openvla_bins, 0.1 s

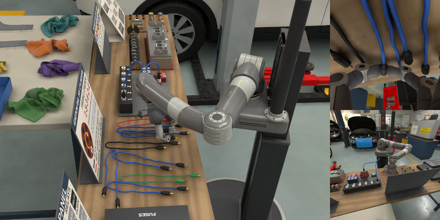R 24 117 1787, 40 80 46, 34 -59 73, 8, tips 0 -19 158, 30 114 165, 0 13 160, -30 110 168. Base. Camera 1171, 3 -80 -60

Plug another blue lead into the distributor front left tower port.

128 125 125 128 128 128 0 128 126 130 128 126 129 128 130 131 128 126 129 128 128 128
